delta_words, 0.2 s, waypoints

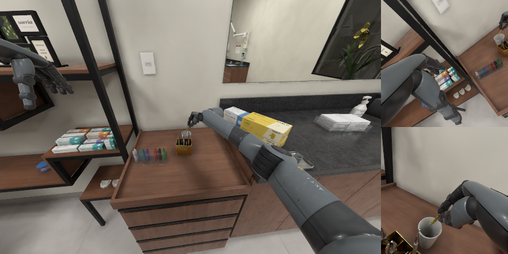R -3 422 713, -47 87 15, -24 -29 92, 0, tips 16 40 124, 24 52 125, 6 45 63, -14 43 57. L -382 109 338, 0 100 0, 11 0 -99, 96, tips 17 13 122, 29 -106 123, 6 -107 125, -18 -107 121. Camera 1360, 0 53 85, 100 0 0

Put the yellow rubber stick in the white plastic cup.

R down 32 tipaway 0t503510497i499491496m500500500r500500500 L right 0
